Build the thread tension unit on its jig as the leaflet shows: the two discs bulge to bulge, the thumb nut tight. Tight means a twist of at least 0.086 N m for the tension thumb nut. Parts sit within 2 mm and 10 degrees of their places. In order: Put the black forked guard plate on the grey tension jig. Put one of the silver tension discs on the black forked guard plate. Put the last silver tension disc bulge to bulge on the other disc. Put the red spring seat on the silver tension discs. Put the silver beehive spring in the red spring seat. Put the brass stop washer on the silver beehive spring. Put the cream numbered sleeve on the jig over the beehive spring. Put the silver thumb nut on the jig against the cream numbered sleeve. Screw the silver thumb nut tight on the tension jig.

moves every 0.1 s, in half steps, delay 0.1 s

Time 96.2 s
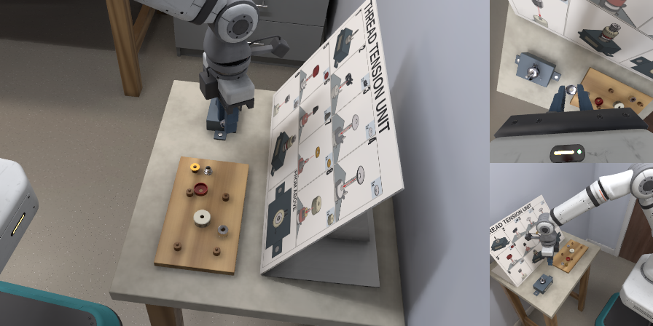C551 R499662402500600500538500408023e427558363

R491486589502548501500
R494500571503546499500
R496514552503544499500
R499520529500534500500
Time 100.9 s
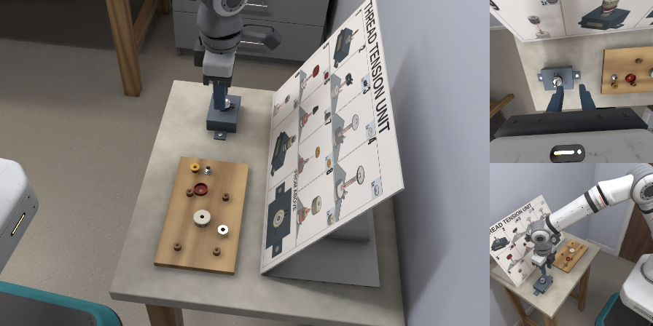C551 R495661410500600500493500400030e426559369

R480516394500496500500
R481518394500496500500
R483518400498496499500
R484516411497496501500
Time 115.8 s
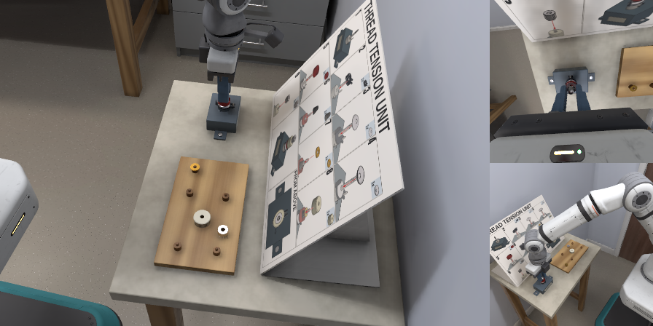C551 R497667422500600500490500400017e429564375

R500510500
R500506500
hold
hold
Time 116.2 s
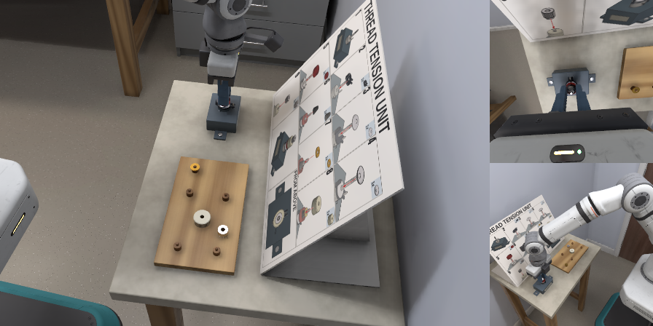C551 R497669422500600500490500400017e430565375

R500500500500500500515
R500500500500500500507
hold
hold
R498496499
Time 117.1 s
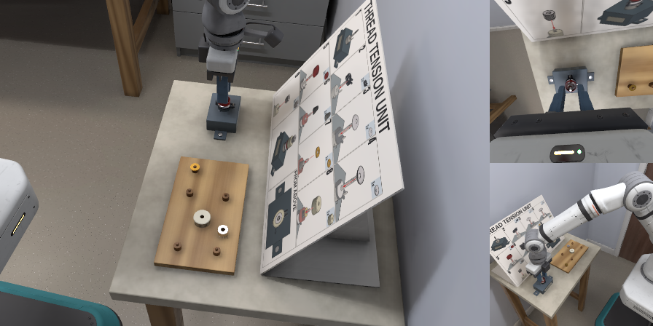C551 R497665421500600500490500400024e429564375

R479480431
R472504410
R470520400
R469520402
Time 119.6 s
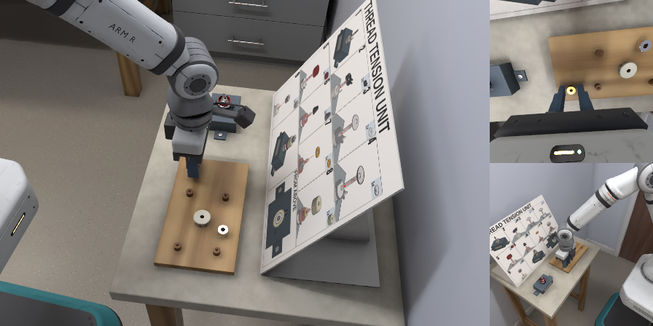C551 R485677384500600500490500400024e423554358

hold
hold
hold
R500490500
R499478502
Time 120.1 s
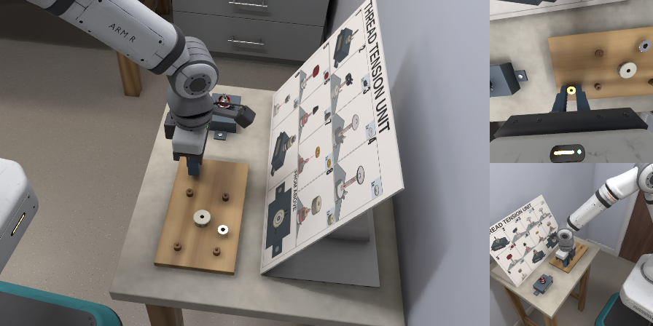C551 R485677384500600500490500400016e423554358

R499460506
R504446515
R514446543
R525456575
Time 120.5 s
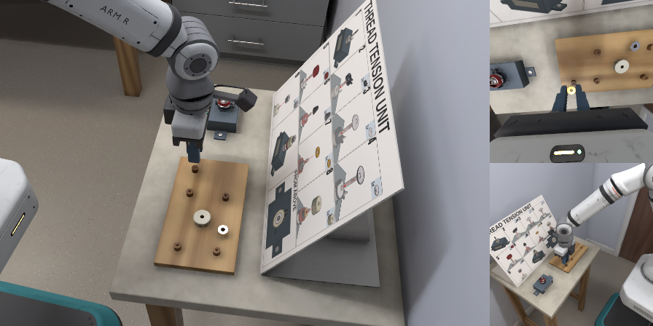C551 R486668386500600500490500400016e419552357

R531470598
R534476607
R532482601
R529488593
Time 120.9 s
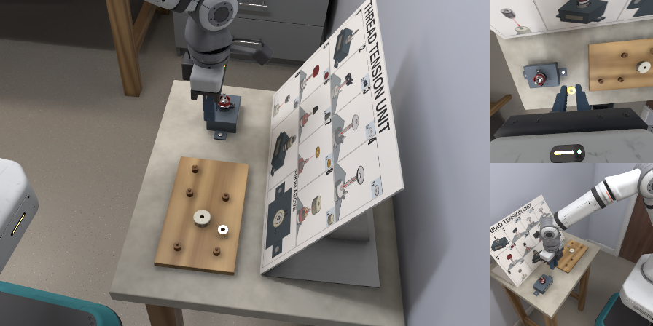C551 R492661407500600499490499400016e422556365

R525500575
R517514555
R510520530
R504520513
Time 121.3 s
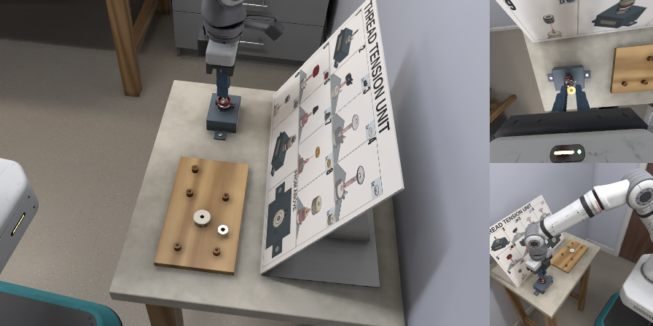C551 R497662421500600499490499400016e428562373

hold
R500504500
hold
hold
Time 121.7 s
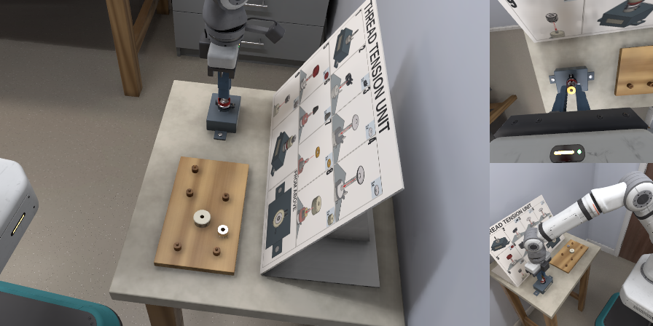C551 R497664422500600500490500400016e429564375

hold
R500502500
R500504500
R500504500
R500504500
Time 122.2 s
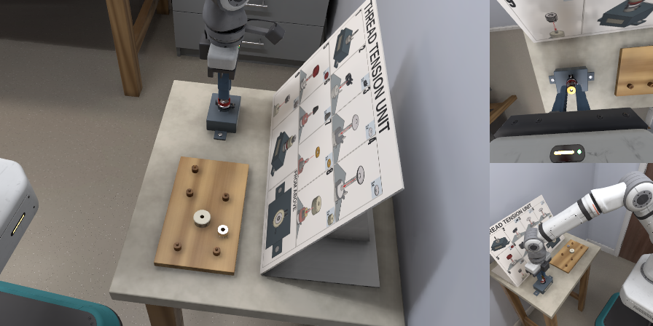C551 R497665422500600500490500400016e429564375

R500508500
R500512500
R500512500
R498508499
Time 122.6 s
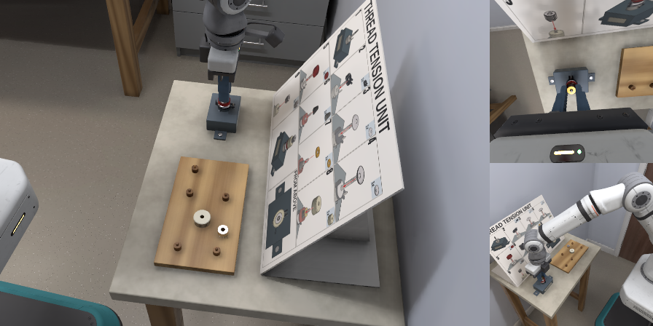C551 R497667422500600500490500400016e429564375

R498504499
R500502500
hold
hold
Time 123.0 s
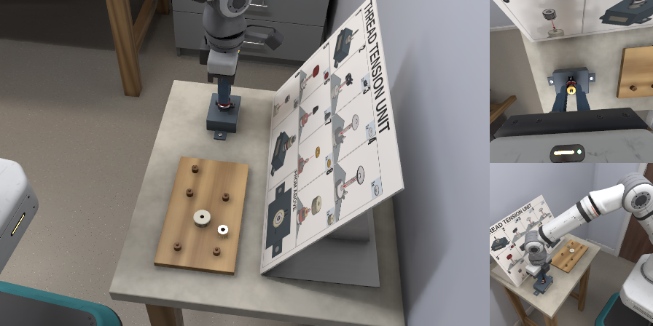C551 R497668422500600500490500400016e430565375

hold
R500500500500500500515
R500500500500500500507
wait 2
R498496499
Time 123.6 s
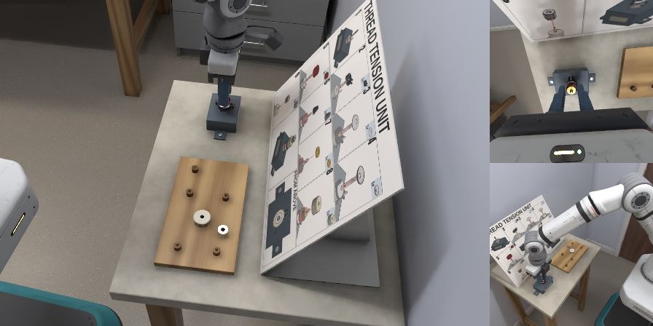C551 R497668422500600500490500400023e430565375

R499488497
R499476493
R498464477
R495462453500500500514
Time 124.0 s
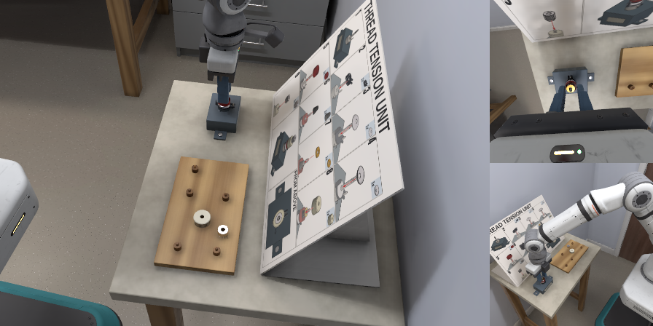C551 R497665421500600500490500400023e429564375

R490478421
R489500401
R490512392500500500500
R488514391
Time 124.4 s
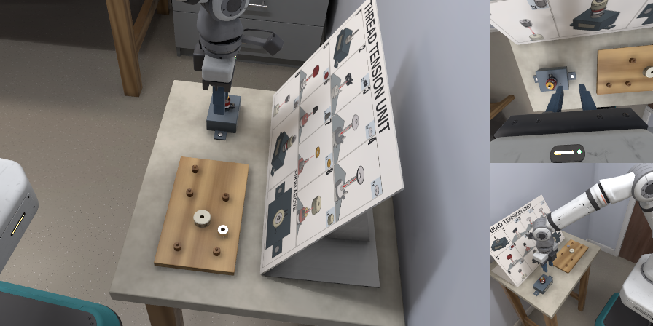C551 R496661406500600500490500400035e425558366

R487512393
R488512391
R488514391
R489514394
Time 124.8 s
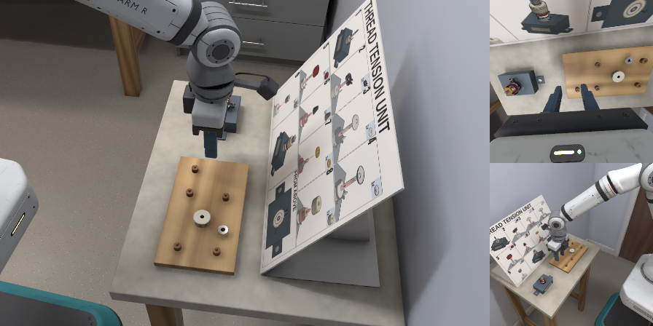C551 R493664384500600501490501400037e421553356

R490512403
R490514417
R492520436
R496526455
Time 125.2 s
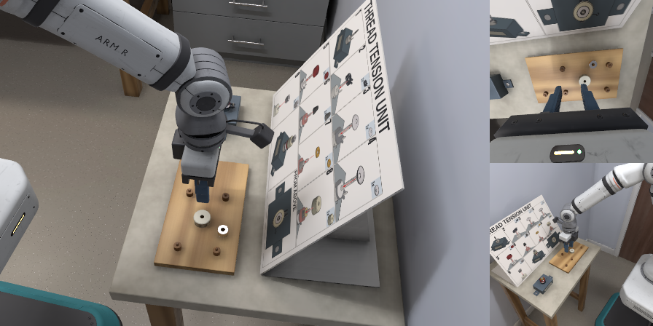C551 R491667364500600501490501400037e419551348

R498526477
R498520490
R499510497
hold
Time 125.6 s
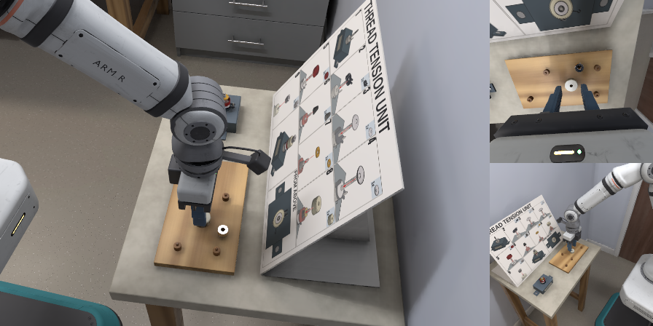C551 R490672357500600500490500400037e421552346

hold
hold
R500508500
R500516500
R500522500
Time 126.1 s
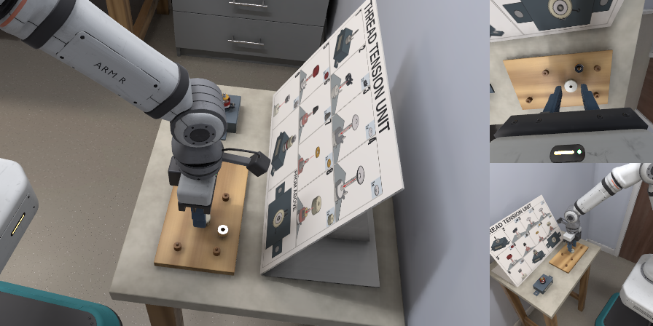C551 R490673357500600500490500400037e422552346

R499522502
R497518501
R500512500
R500506500
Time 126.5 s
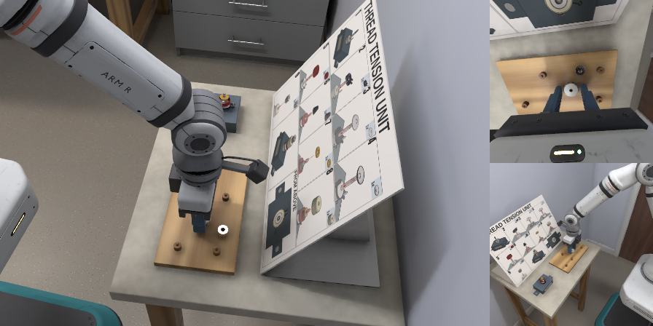C551 R490677357500600500490500400037e424554346

hold
hold
R500500500500500500463
hold
hold
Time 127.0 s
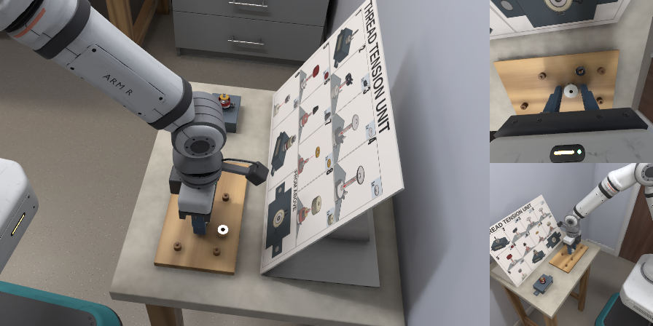C551 R490678357500600500490500400037e425554346

hold
hold
hold
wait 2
R498488499
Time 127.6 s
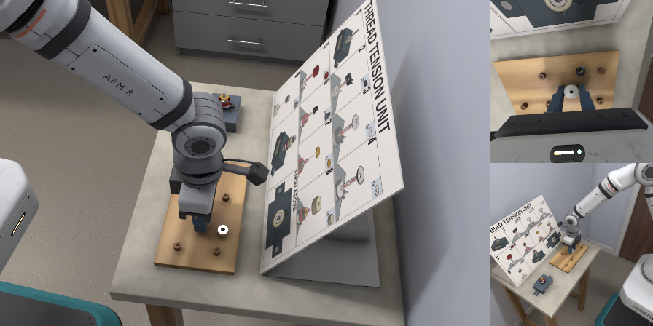C551 R490678357500600500490500400028e425554346

R500476500
R499458506
R502446519
R506446550
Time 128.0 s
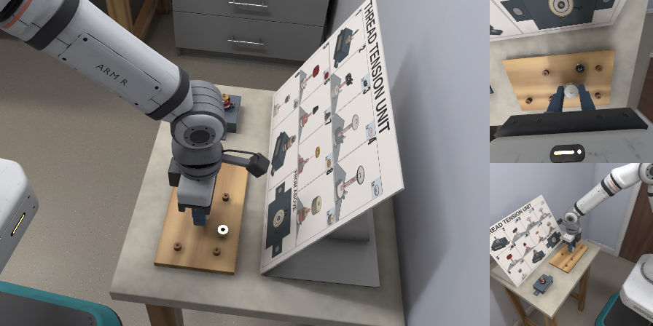C551 R490672358500600500490500400028e422552346

R509458581
R512472605
R512480614
R513484616
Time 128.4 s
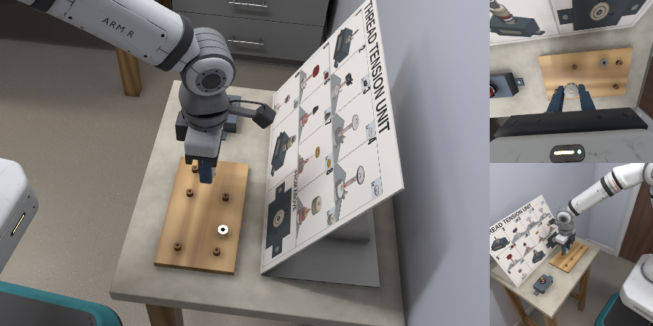C551 R492664376500600499490499400028e419551351

R513486616
R513484616
R511484615
R510486608
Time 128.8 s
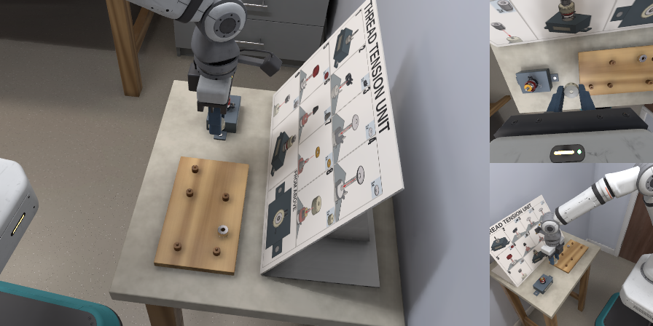C551 R495660400500600499490499400028e423555362

R511490598
R510502579
R506514559
R504522533
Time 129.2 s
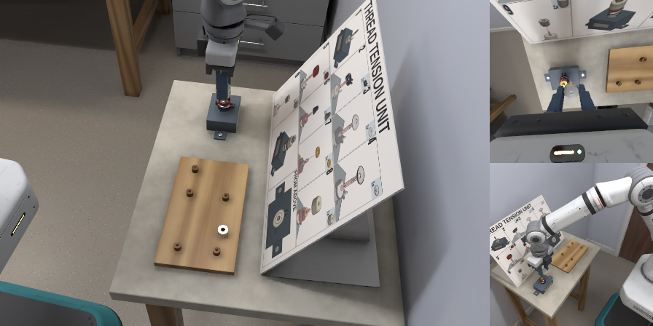C551 R497660419500600499490499400028e426561371

R502520514
hold
hold
hold
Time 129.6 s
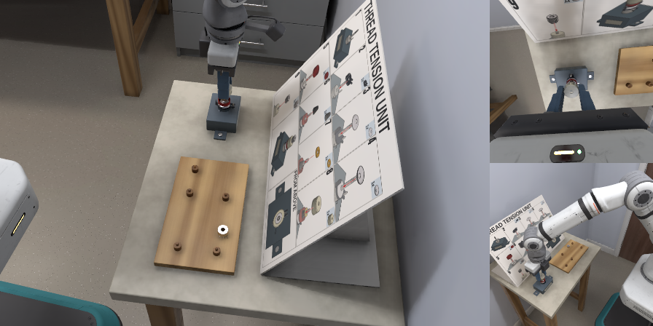C551 R497663422500600500490500400028e428563374

hold
R500502500
hold
R500504500
R500508500
R498510499
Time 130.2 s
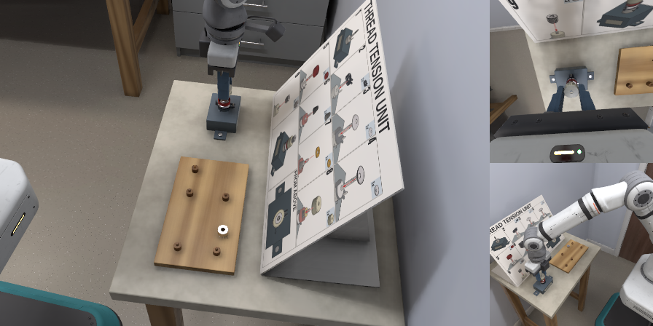C551 R497663422500600500490500400028e429564374

R498512499
R500512500
R500510500
R500506500
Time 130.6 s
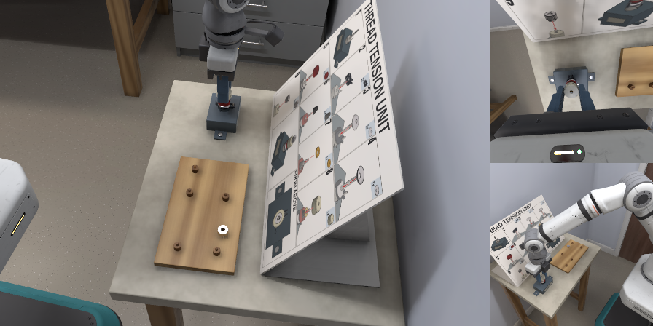C551 R497666422500600500490500400028e429564375

R500506500
R500510500
R500512500
R500508500
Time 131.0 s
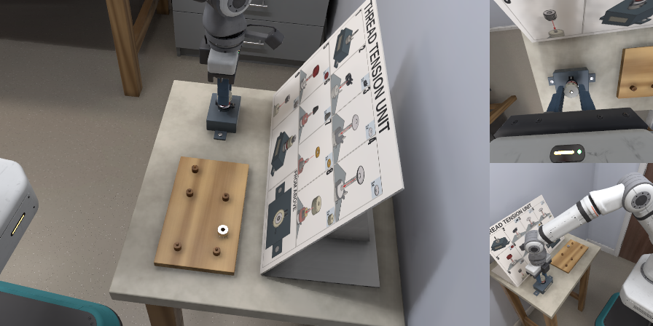C551 R497668422500600500490500400028e430565375

R500500500
hold
hold
hold
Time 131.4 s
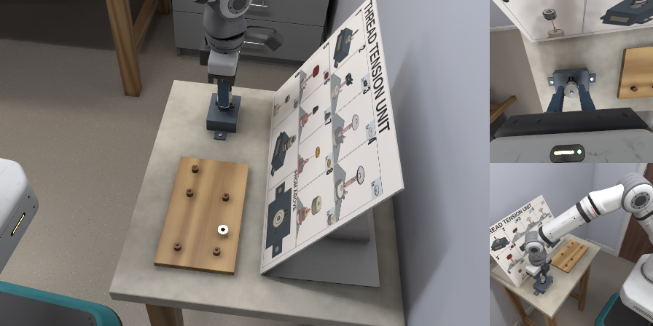C551 R497668422500600500490500400028e430565375

hold
hold
hold
R500502500
R500504500
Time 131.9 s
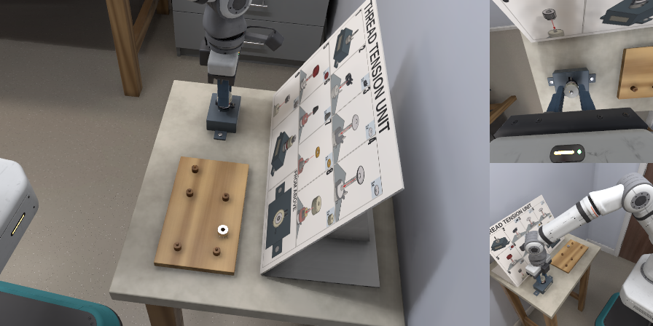C551 R497668422500600500490500400028e430565375

hold
R500504500
hold
hold
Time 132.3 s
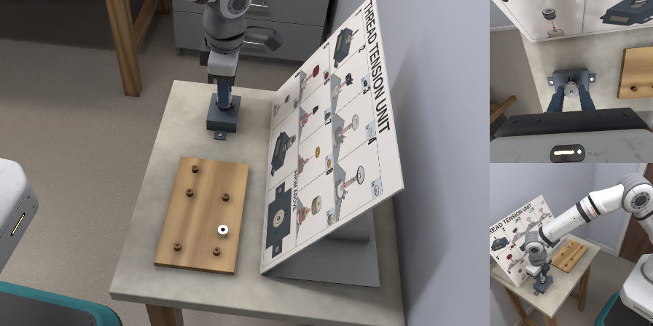C551 R497668422500600500490500400028e430565375

R499502497
R499502497
R502500496
R503498499
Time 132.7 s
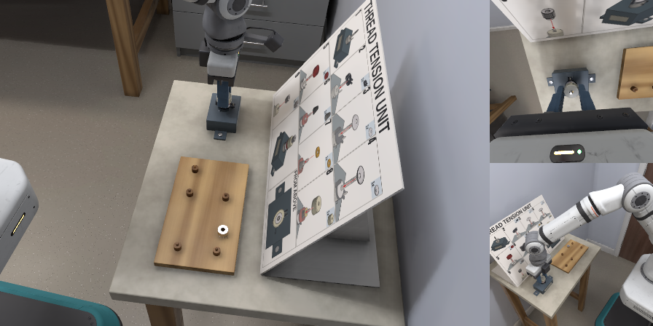C551 R497668421500600500490500400028e430565375

R504498502
hold
R501500503
R498500504
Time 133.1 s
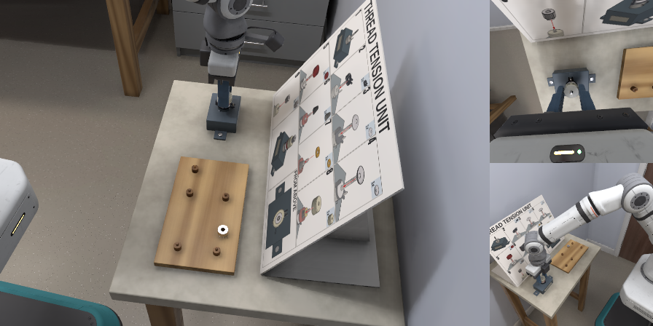C551 R497668422500600500490500400028e430565375

R497500501
R496498498
R497498496
R500500496
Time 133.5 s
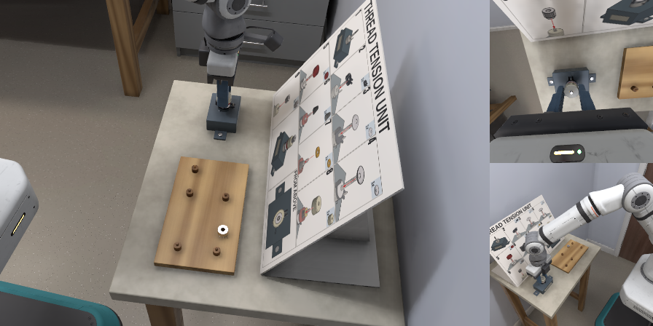C551 R497668422500600500490500400028e430565375

R501500498
R502500501
hold
hold
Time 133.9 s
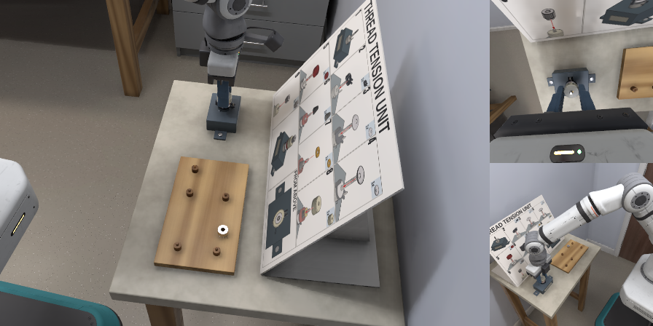C551 R497668422500600500490500400028e430565375

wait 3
R500502500
hold
R500502500
hold
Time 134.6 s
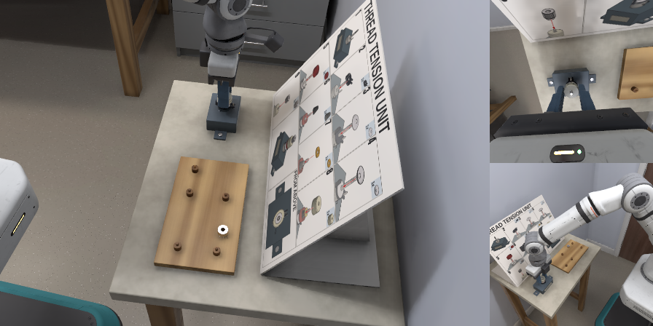C551 R497669422500600500490500400028e430565375

hold
R500500500500500500514
R500500500500500500507
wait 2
R498492499
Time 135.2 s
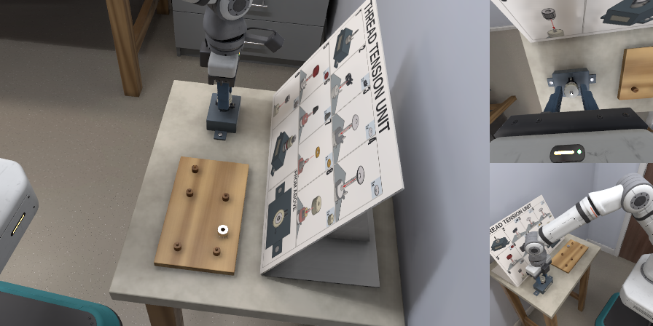C551 R497669422500600500490500400035e430565376

R498480499
R500466487
R502454465
R501462436500500500491
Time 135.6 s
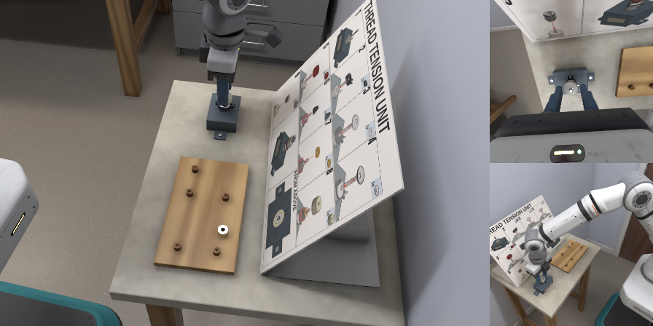C551 R497665421500600500490500400035e429564374

R502484407
R504506390
R503514383
R501514382
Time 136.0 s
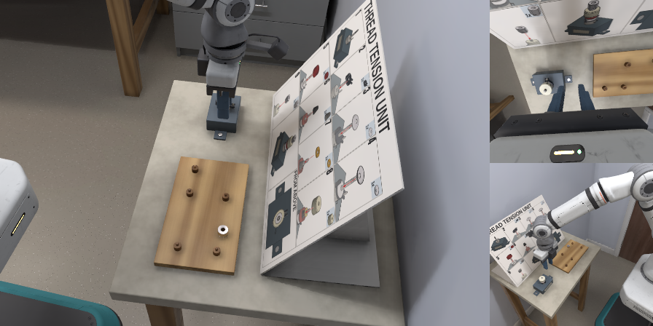C551 R498661403500600500490500400026e426558365

R503512383
R505512384
R502512385
R502512389
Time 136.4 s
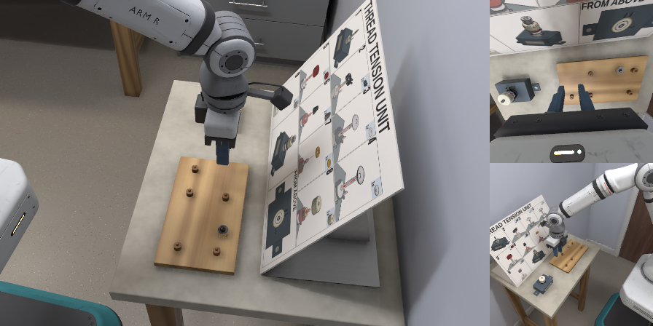C551 R499664379500600501490501400026e424555354

R503512396
R503518414
R502524434
R499528457
